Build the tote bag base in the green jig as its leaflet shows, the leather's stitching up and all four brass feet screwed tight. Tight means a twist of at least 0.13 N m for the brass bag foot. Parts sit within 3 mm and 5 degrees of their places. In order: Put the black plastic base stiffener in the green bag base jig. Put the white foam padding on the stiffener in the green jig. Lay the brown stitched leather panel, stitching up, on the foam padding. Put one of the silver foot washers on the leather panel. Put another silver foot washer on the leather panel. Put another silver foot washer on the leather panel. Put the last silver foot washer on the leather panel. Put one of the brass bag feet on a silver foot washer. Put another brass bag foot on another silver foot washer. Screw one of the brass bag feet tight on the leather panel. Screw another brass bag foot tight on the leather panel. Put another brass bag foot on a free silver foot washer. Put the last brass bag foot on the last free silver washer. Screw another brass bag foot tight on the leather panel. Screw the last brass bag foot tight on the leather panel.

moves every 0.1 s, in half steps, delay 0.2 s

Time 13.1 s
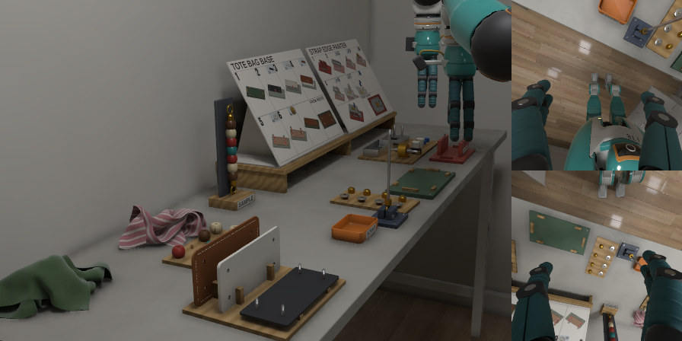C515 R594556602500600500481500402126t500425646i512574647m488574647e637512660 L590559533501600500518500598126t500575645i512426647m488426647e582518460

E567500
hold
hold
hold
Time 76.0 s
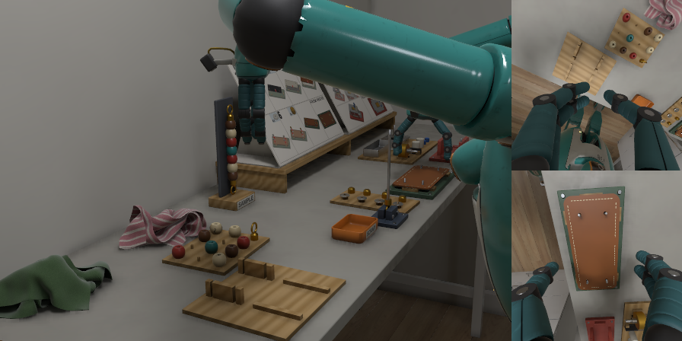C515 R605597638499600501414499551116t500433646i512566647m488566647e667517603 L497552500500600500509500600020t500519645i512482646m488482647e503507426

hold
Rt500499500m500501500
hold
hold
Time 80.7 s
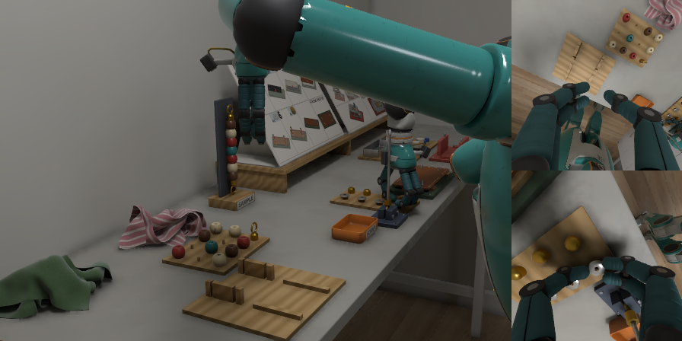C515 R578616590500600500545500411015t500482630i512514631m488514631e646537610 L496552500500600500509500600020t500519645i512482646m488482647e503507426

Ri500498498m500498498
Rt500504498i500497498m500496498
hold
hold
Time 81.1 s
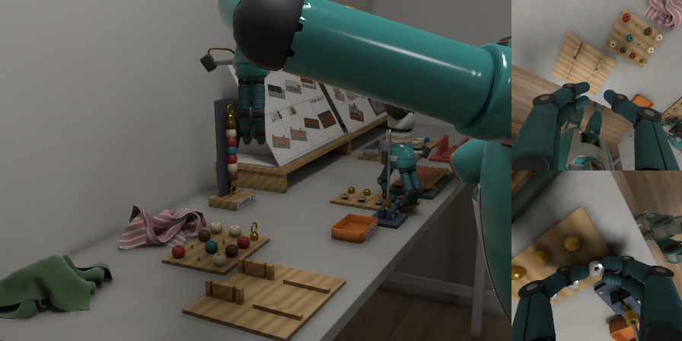C515 R578616590500600500545500411015t500482629i512514631m488514631e646537610 L496552500500600500509500600020t500519645i512482646m488482647e503507426

Lt500503501i500497501m500497501
Lt500513504i500484504m500484504
Lt500535505i500467504m500469504
Lt500547500i500454500m500455500
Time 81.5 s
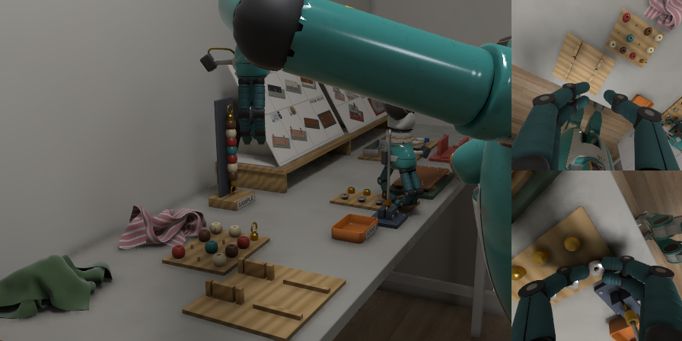C515 R578616590500600500545500411015t500482629i512514630m488514631e646537610 L496552500500600500509500600024t500521646i512480647m488480647e503507426

Lt500538497i500466498
Lt500523495i500479496m500478496
Lt500510497i500488497m500487497
Lt500505498m500492498
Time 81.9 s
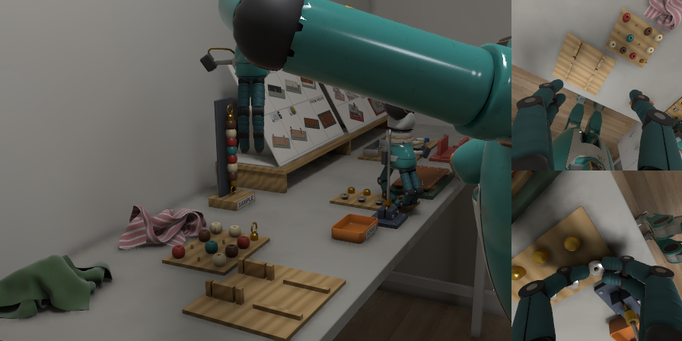C515 R578616590500600500545500411015t500482629i512514630m488514631e646537610 L496552500500600500509500600115t500568648i512435649m488436649e503507426

hold
R500494500 Lt500492499i500508499m500508499
R500480500 Lt500488500i500512500m500511500
R500468500500498500500 Lt500488499i500510499m500510499
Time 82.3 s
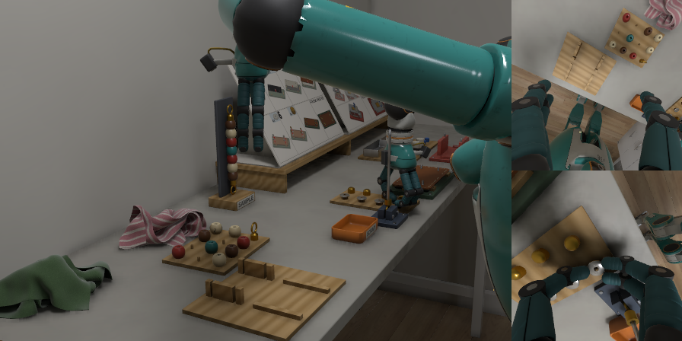C515 R578616590500600500545500411015t500482629i512514630m488514631e647536610 L496552500500600500509500600126t500574646i512426647m488427647e503507426

R500462503500492500500 Lt500491499i500510499m500510499
R498446507500478500500 Lt500494500i500511500m500511500
R496420514500458500500 Lt500495500i500512500m500512500
R495402518500446500500 Lt500495500i500512500m500512500
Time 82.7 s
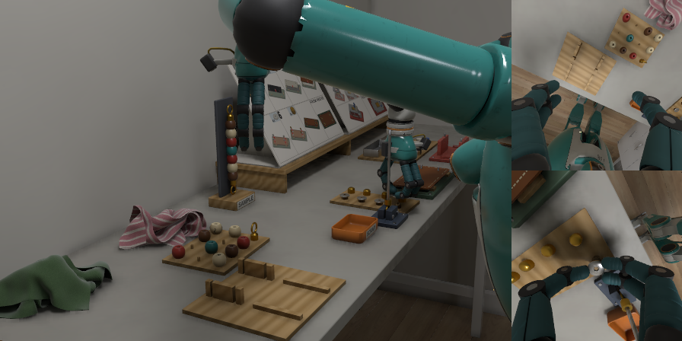C515 R579609590500600500549500413015t500482629i512514630m488514631e648532609 L496552500500600500509500600100t500559645i512442647m488442647e503507426

R496392520500440500500 Lt500493500i500512495m500512495
R496408517500448500500 Lt500492500i500512490m500512490
R498436513500462500500 Lt500491500i500513485m500513485
R498466507500478500500 Lt500491496i500511489m500511489
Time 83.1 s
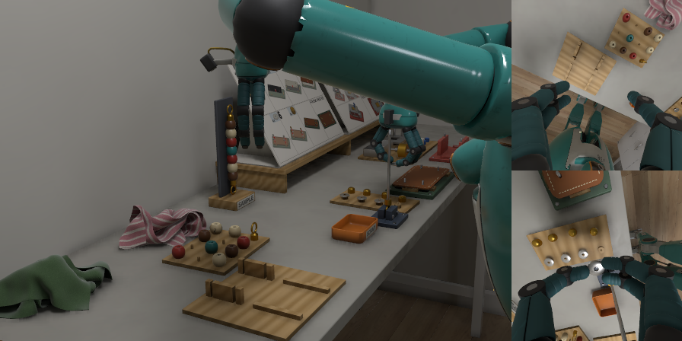C515 R578588594500600500579500439015t500482630i512514630m488514631e650524608 L496552500500600500509500600077t500552645i512458644m488458644e503507426

R500486503 Lt500491492i500510494m500510494
Lt500491489i500509498m500509498
Lt500488488i500506499m500506499
Lt500490492
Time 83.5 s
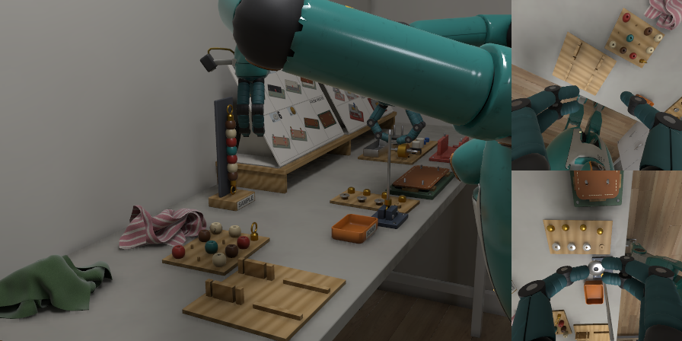C515 R577581595500600500587500450015t500482630i512514630m488514631e650523608 L496552500500600500509500600050t500540640i512473631m488473631e503507426

Lt500492496
Lt500494499i500501500m500501500 B500499500
Lt500495500 B499496501
B499492501
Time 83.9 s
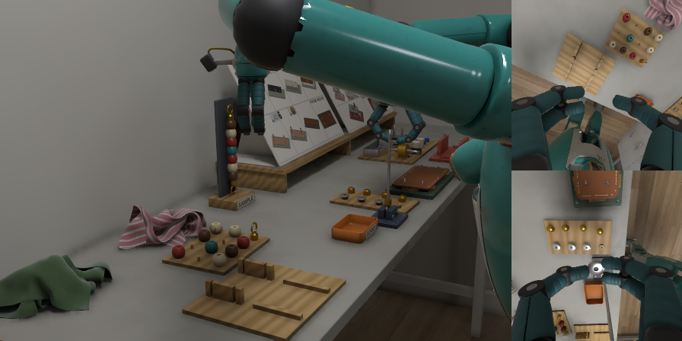C515 R577581595500600500587500450015t500482630i512514630m488514631e650523608 L496552500500600500509500600034t500528630i512477630m488477630e503507426

B498489502
B498487502
B497484503
B497482504
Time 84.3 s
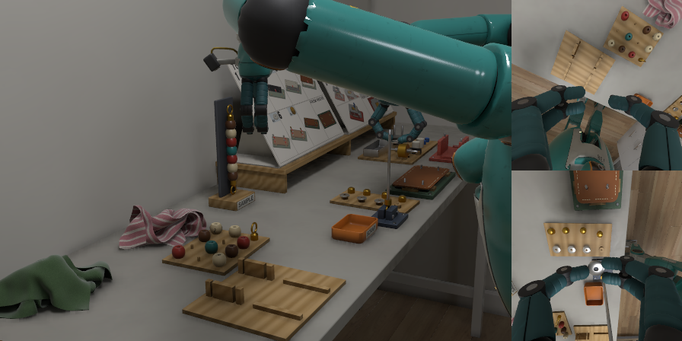C515 R579581597500600500587500450015t500482630i512514630m488514631e653523612 L499552503500600500508500600029t500524630i512477630m488477630e506507429

B497479504
B496477504
B495475505
B495472505
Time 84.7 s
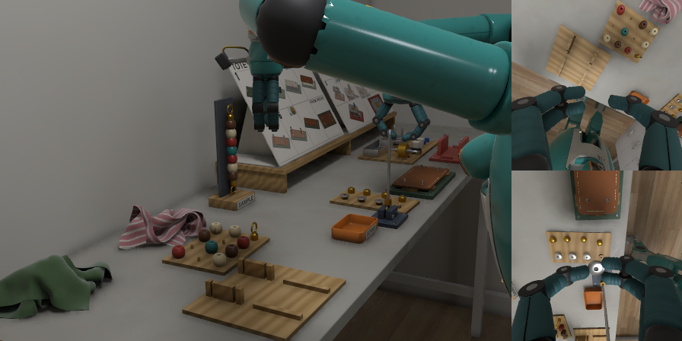C515 R583581603500600500587500451015t500482630i512514630m488514631e657523619 L504552508500600500507500600029t500524630i512478630m488478630e513507434

B495470506
B495469506
B495468506
B495466506
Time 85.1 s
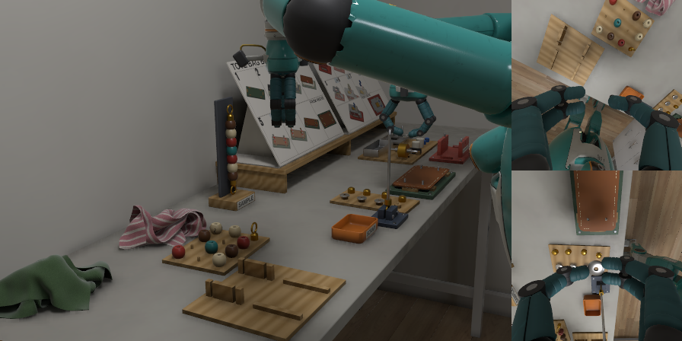C515 R589581612500600500588500453015t500482630i512514630m488514631e662523630 L511552515500600500506500600029t500524630i512478630m488478630e522507442

B494464507
B494463507
B494462507
B493461507
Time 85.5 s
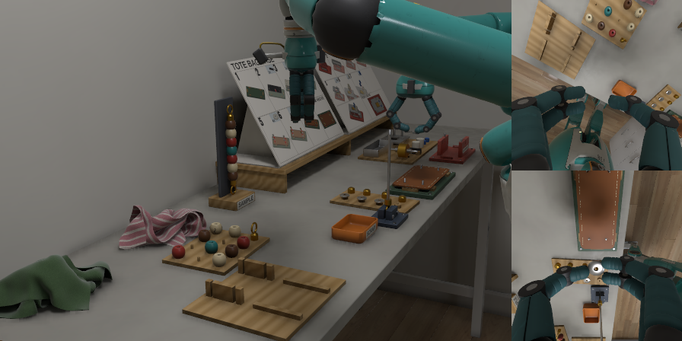C515 R596581624500600500589500454015t500482630i512514630m488514631e669523643 L520552525500600500504500600029t500524630i512478630m488478630e532507453

B493460508
B493460508
B494460508
B494460507
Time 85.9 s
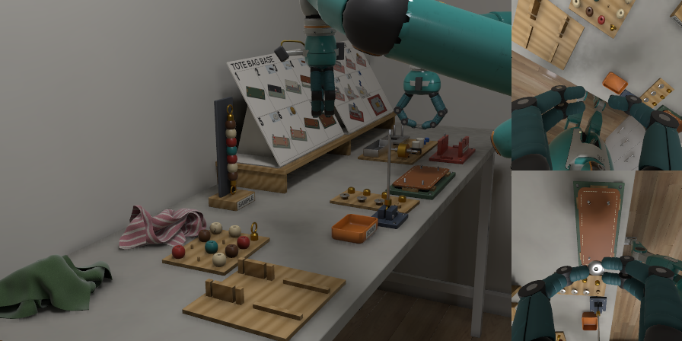C515 R604581636500600500590500456015t500482630i512514630m488514631e676523657 L530552536500600500501500600029t500524630i512478630m488478630e544507464

B494461507
B493461507
B493461508
B494462508
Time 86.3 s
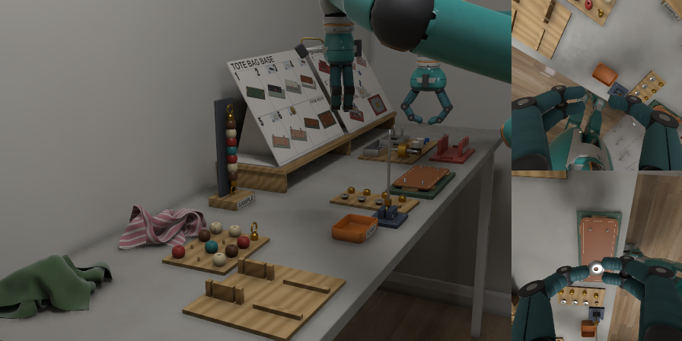C515 R611581650500600500591500458015t500482630i512514630m488514631e683523672 L539552548500600500499500600029t500524630i512478630m488478630e555507476

B494463507
B494464506
B494466506
B495467507
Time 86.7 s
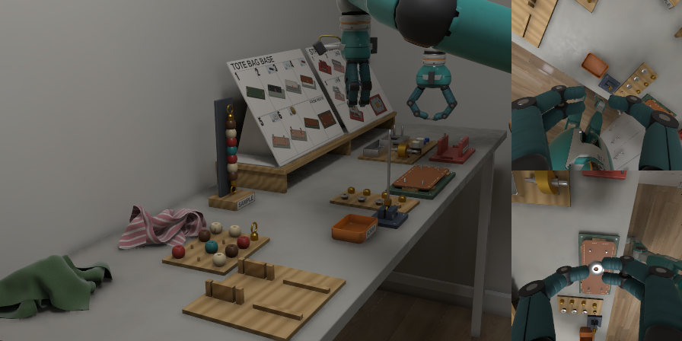C515 R617581662500600500592500460015t500482630i512514630m488514631e689523686 L548552559500600500497500600029t500524630i512478630m488478630e565507487

B495469506
B495471506
B495473505
B496474505
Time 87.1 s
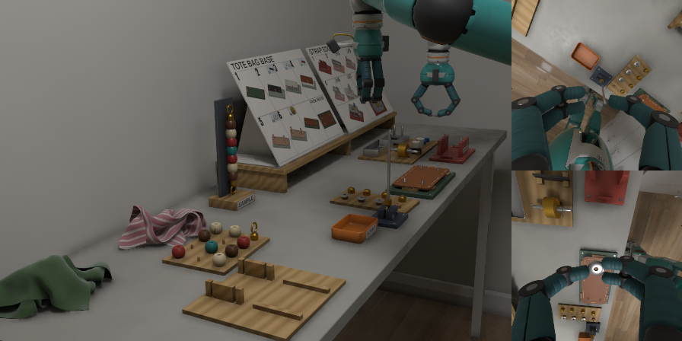C515 R623581673500600500593500462015t500482630i512514630m488514631e694523698 L556552569500600500495500600029t500524630i512478630m488478630e574507497

B496477504
B496479504
B497482503
B498484503
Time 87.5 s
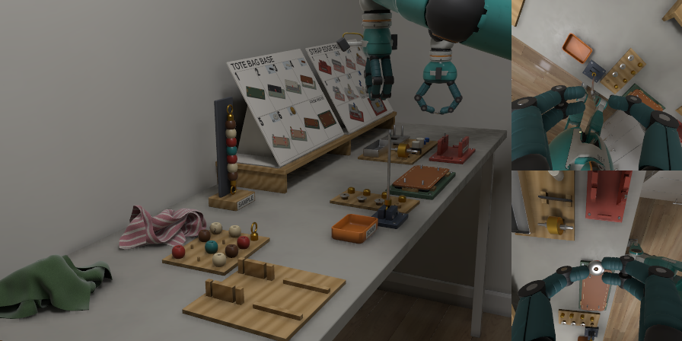C515 R627581682500600500593500463015t500482630i512514630m488514631e698523707 L561552576500600500494500600029t500524630i512478630m488478630e580507504

B498487503
B498490502
B498493501
B499495501
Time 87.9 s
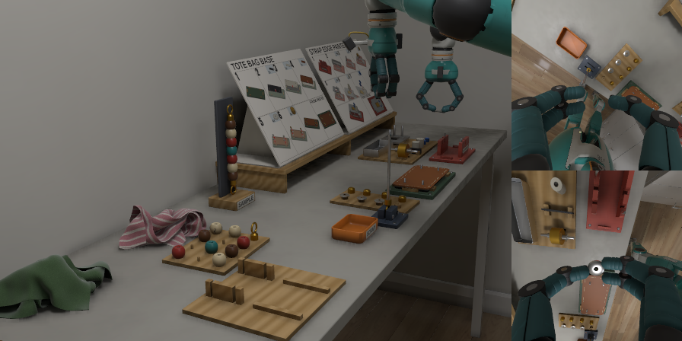C515 R629581687500600500593500464015t500482630i512514630m488514631e699523712 L565552581500600500493500600029t500524630i512478630m488478630e584507509

hold
hold
hold
hold
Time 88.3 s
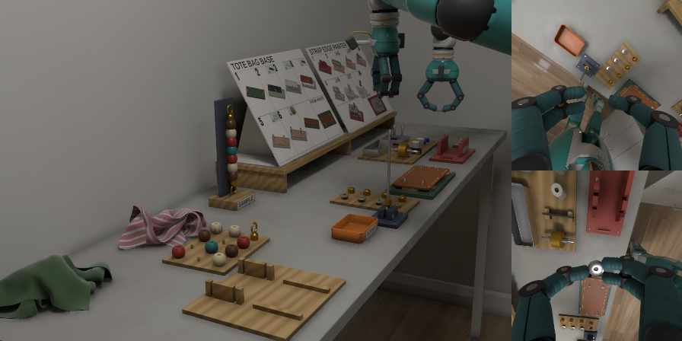C515 R630581688500600500594500465015t500482630i512514630m488514631e700523713 L566552582500600500492500600029t500524630i512478630m488478630e584507510

hold
hold
hold
hold
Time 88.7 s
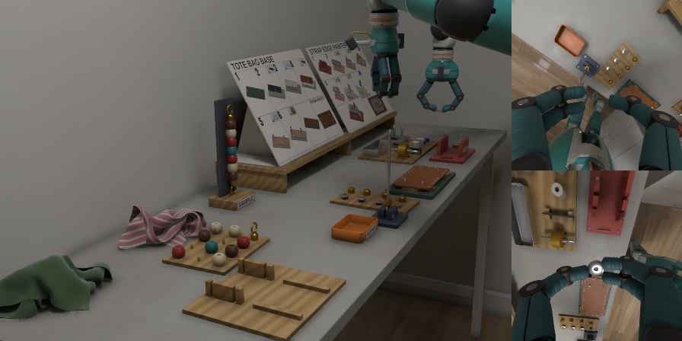C515 R630581688500600500593500465015t500482630i512514630m488514631e700523713 L566552582500600500492500600029t500524630i512478630m488478630e584507509

Rt500504499i500497499m500495497 L494508509
L488520522500502500500
L474538542500504500500
L463552558500506500500
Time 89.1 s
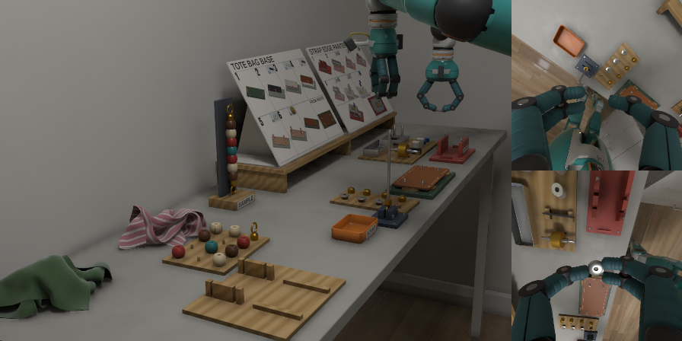C515 R630581688500600500594500465015t500481630i512514630m488514630e700523713 L564554584500600500493500600029t500524630i512478630m488478630e584508512

L457566567500506500500
L455576571501506502500
L459590563501508502500
L468600551501508502500
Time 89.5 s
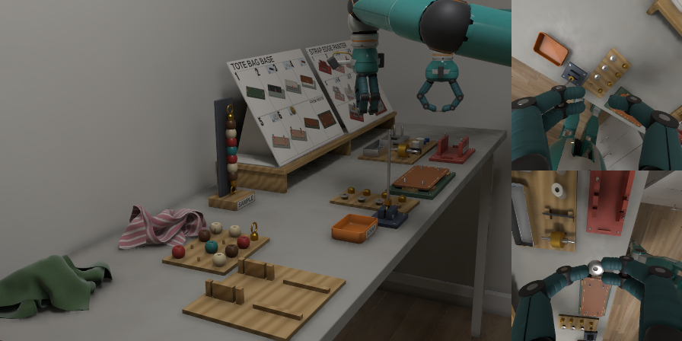C515 R630581688500600500593500465015t500481631i512513630m488513630e700523713 L556568597501600500497500600029t500524630i512478630m488478630e581516527

L476610536501508502500
L483612525501508502500
Rt500505497i500498500m500497499 L489606516501506502500
L491594513501506502500
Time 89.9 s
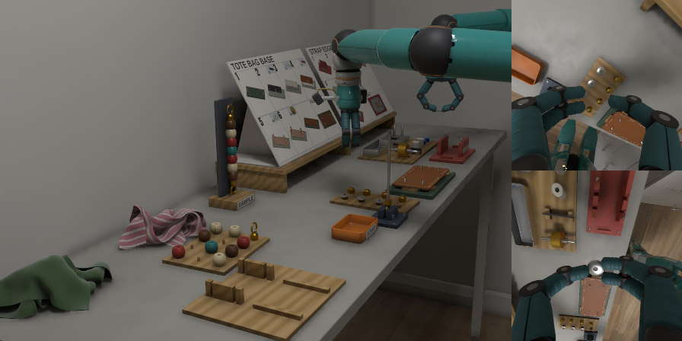C515 R630581688500600500594500465015t500481631i512513630m488513630e700523713 L550591606501600500503500600029t500524630i512478630m488478630e580529537

L494570509
L497544507
L499520503
hold
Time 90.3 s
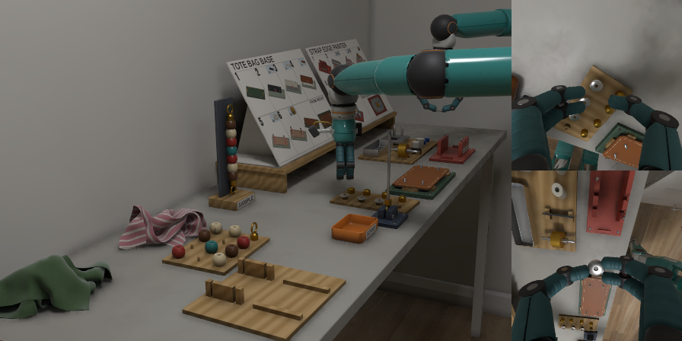C515 R630581688500600500594500465015t500482630i512514631m488514631e700523713 L549607608500600500506500600029t500524630i512478630m488478630e581537541

hold
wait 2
L502512499
L503524498
L505532497499502498500
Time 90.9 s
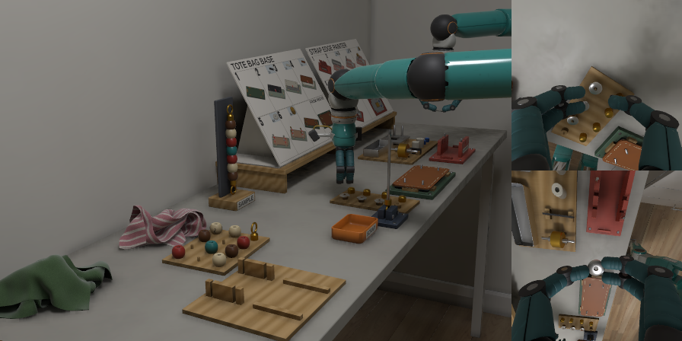C515 R630581688500600500593500465015t500482630i512514631m488514631e700523713 L549608608500600500506500600029t500524630i512478630m488478630e581538541

L502530499
L500528500500500500500
L500522500
L502514499
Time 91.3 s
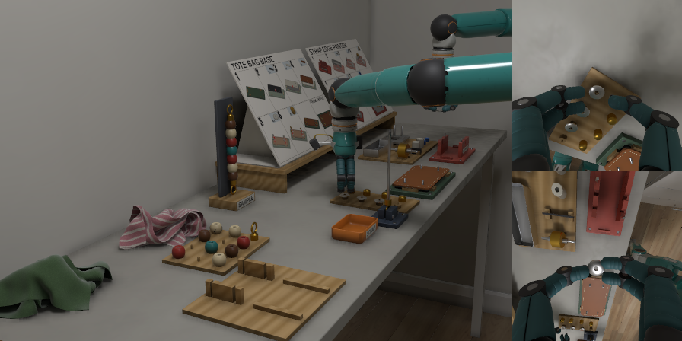C515 R630581688500600500594500465015t500482630i512514631m488514631e700523713 L549614608500600500507500600029t500524630i512478630m488478630e581542541

hold
hold
Lt500497500i500504500m500504500
Lt500496500i500505500m500505500
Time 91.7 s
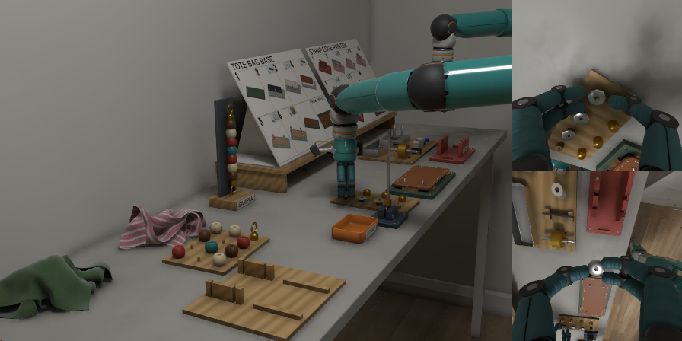C515 R630581688500600500594500465015t500482630i512514631m488514631e700523713 L550617608500600500507500600029t500524630i512478630m488478630e582543541

Li500505500m500505500
Lt500497499i500505500m500505500
Lt500497499i500505500m500505500
Lt500497500i500505500m500505500
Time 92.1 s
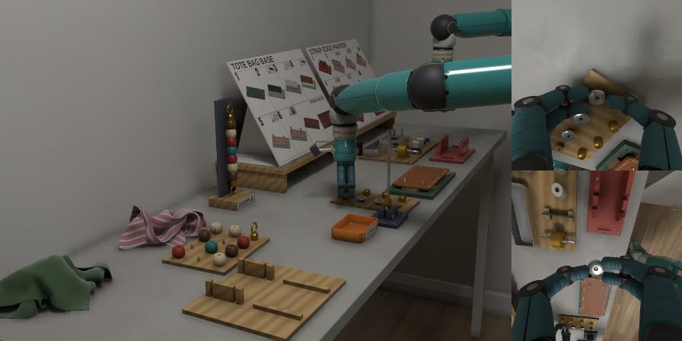C515 R630581688500600500594500465015t500482630i512514631m488514631e700523713 L550617608500600500507500600020t500520630i512483630m488483630e582543541

Lt500497500i500505500m500505500
Lt500500499i500501500m500501500
Lt500498498i500502498m500502498
Lt500497498
Lt500495498i500503498m500503498
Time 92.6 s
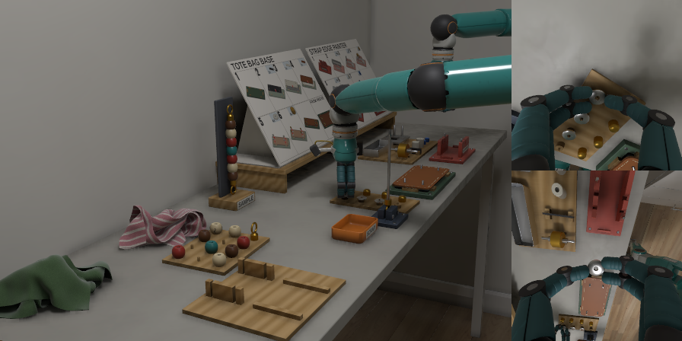C515 R630581688500600500594500465015t500482630i512514631m488514631e700523713 L550616607500600500507500600016t500519630i512486631m488486631e581543541

Li500503499m500503499
Ri500497498m500497499
Lt500496498
hold
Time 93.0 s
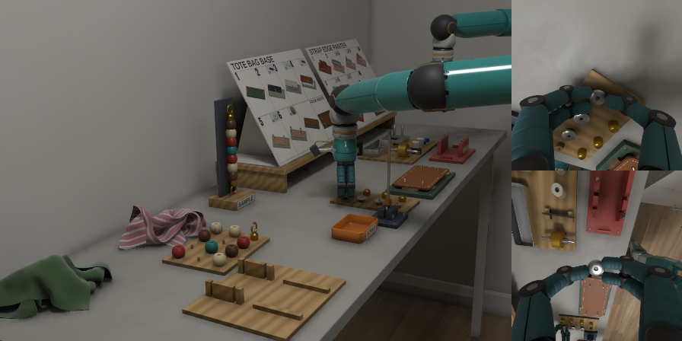C515 R630581688500600500594500465015t500482630i512514631m488514631e700523713 L550617608500600500507500600015t500518630i512486631m488486631e582543541

R499500498
R496502486500498500500 L500490500
R493504469500492500500 L500478500
R486506440500486500500 L501466502500502500500
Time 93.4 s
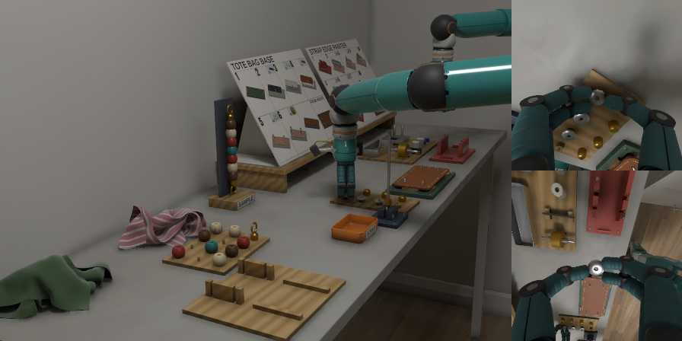C515 R630581688500600500594500465015t500482630i512514631m488514631e699523713 L550616608500600500507500600015t500518630i512486631m488486631e581542541

R481508413500482500500 L509462504500506500500
R475514393500476500500 L527452509500514500500
R474522387500474500500 L548446517500524500500
R477542394500472500500 L575458529500536500500
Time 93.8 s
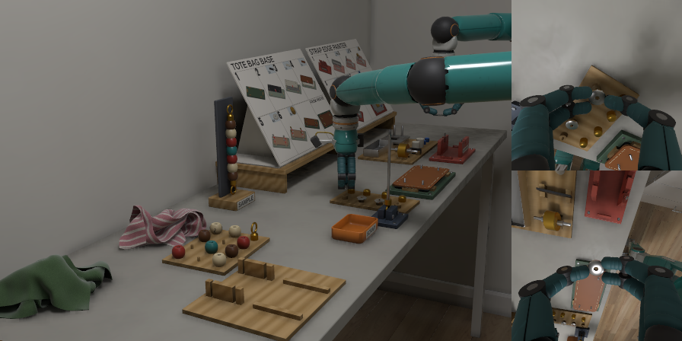C515 R626583673500600500597500476015t500482630i512514631m488514631e686529712 L551609608500600500510500599015t500518630i512486631m488486631e581538540

R479562409500472500500e416546472 L598478536499546498500
R486580436500476500500e443548477 L607492539499550498500e504486521
R493586462498478501500 L607500539500548500500
R497568480498484501500 L600506536500540500500
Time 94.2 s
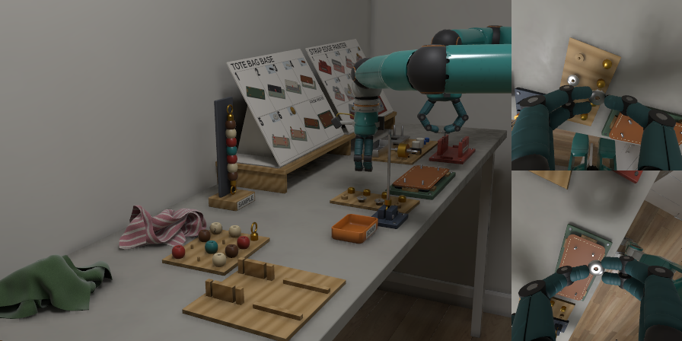C515 R621594651500600501600500496015t500482630i512514631m488514631e668539707 L569602615500600500538500592015t500518630i512486631m488486631e581533542

R498546489498490501500 L588516532501532497500
R498520497 L560518524501522497500
L533520512500514500500
L514512503500506500500
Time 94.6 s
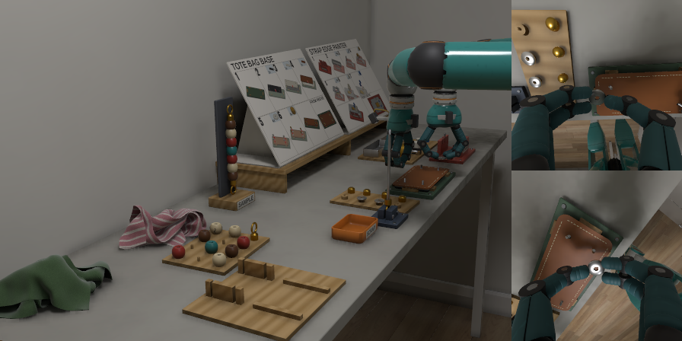C515 R620607647500600500600500507015t500482630i512514631m488514631e666546705 L589603622500600500563500578015t500518630i512486631m488486631e583534548

R500500500
L500500500
hold
hold
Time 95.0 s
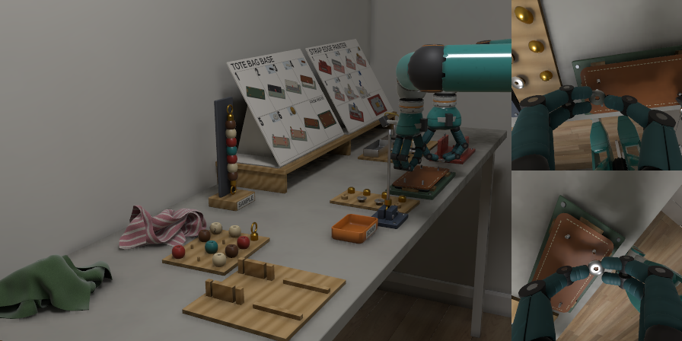C515 R620607647500600500600500506015t500482630i512514631m488514631e666546705 L592606623500600500566500575015t500518630i512486631m488486631e583535549

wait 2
R498508508 L496512505
R496516517 L492522510
R496520517502500499500 L492526510
R496518512 L494524509
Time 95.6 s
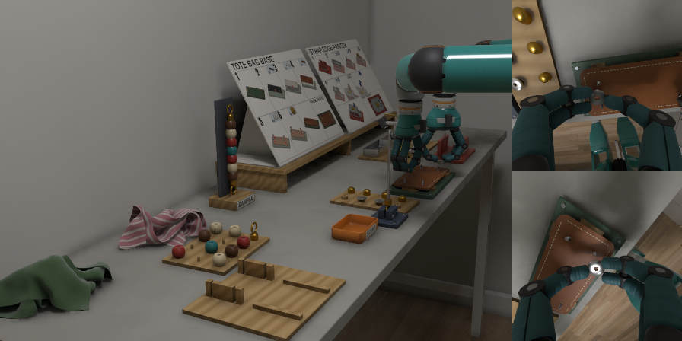C515 R620609649500600500600500506015t500482630i512514631m488514631e668546706 L591608624500600500566500575015t500518630i512486631m488486631e584537550

R497516507 L496522505
R499516503 L498518501
R500514500 L498514501
R500512500 L500514500
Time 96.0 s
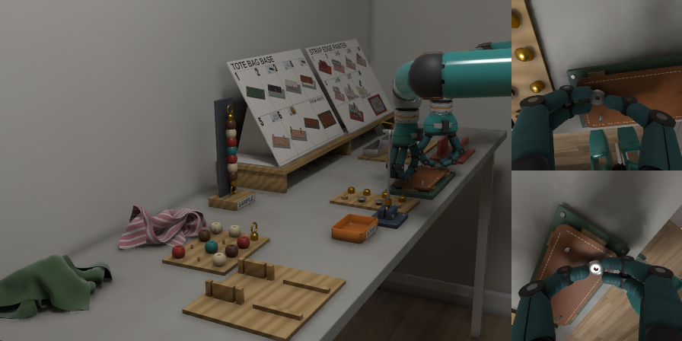C515 R619612651500600501600500506015t500482630i512514631m488514631e668548706 L590613625500600500566500575015t500518630i512486631m488486631e584539551

R500506500 L501508502
hold
L500500500
hold
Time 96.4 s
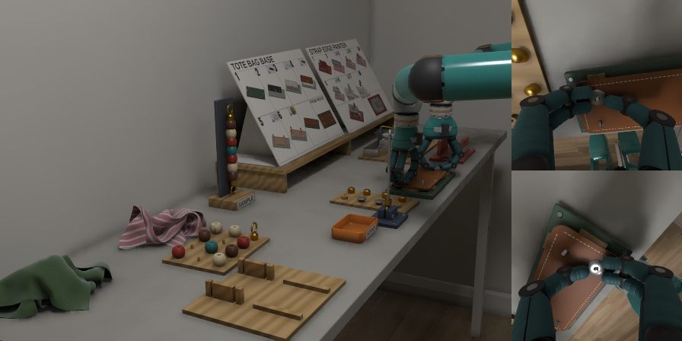C515 R619614651500600501600500506015t500482630i512514631m488514631e668549706 L590615625500600500566500575015t500518630i512486631m488486631e584540552

hold
L500498500t500498499i500502499m500502499
Rt500503498m500498499 Lt500499500i500501500m500501500
Rt500501500i500499500m500499500 L500496500t500502500i500498500m500498500
R500498500t500499500i500501500m500501500 L500496500t500503500i500497500m500497500
R500496500t500498500i500503500m500502500 L500490500t500505500i500494500m500494500
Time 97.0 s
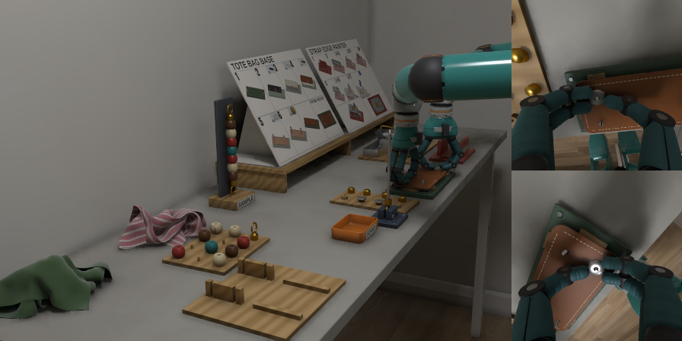C515 R619614651500600501600500506015t500482630i512514631m488514631e668549706 L590614625500600500566500575016t500519630i512486631m488486631e584540552

R500494500t500496500i500504500m500504500 L500480500t500502500
R500488500t500494500i500508500m500508500 L497460499500498500500t500503500i500494500m500494500
R499478498500502500500t500496500 L495438496500494500500
R492458491500514500500t500498499 L485416488500486500500
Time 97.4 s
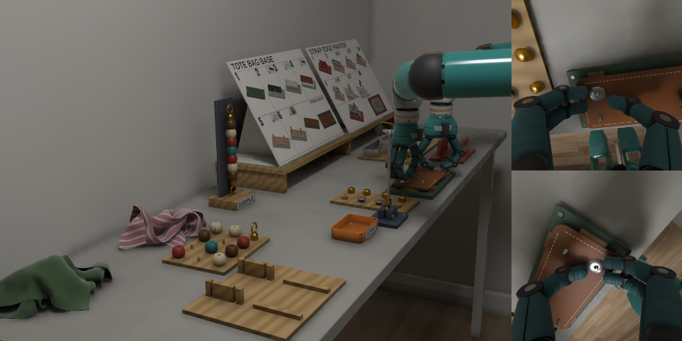C515 R619613651500600501600500506023t500478630i512518631m488518631e668548706 L590609625500600500565500576026t500523630i512480631m488480631e584537551

R479444478500530500500 L475402478500476500500
R457454454500550500500 L451410460500470500500
R440474434499566498500 L428432441499468498500
R433490426499584498500t500501500 L411458429499466498500
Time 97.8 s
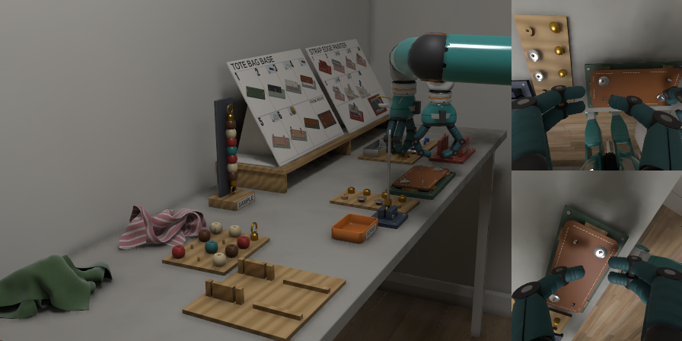C515 R614603646500600500599500484030t500476629i512523631m488522631e661545703 L584590620499600500553500585030t500524630i512477631m488477631e582527545

R432494425502600499500 L406476424500466500500
R428498418502606499500 L406488422500468500500
R419500409500608500500 L404492421500470500500
R416500406500610500500 L401494420498470501500
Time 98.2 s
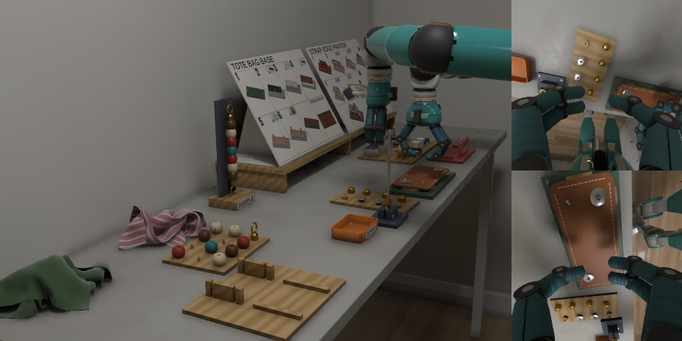C515 R599601629501600500566500425029t500477629i512523631m488522631e643549688 L564584604500600501530499595030t500524630i512477631m488477631e580524530

R417500408501608502500e436498398 L404494421498470501500
R426502419501608502500 L410494427500472500500
R435504430501604502500 L419494435500476500500
R439512432498586501500 L442498452498482501500
